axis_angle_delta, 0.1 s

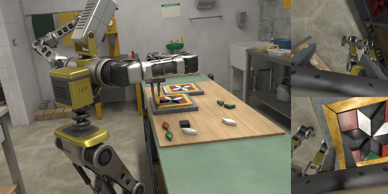R 375 -137 950, 0 0 -100, 70 -71 0, 21. L 282 339 1179, 0 0 -100, 0 -100 0, 110. Base. Camera -665 -974 1368, 71 63 -31, 64 -76 -8

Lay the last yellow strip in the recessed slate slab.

right position: 0.0 -0.1 -0.5; gripper: 1.2
left position: 0.0 0.0 0.0
base: 0.0 0.0 0.0
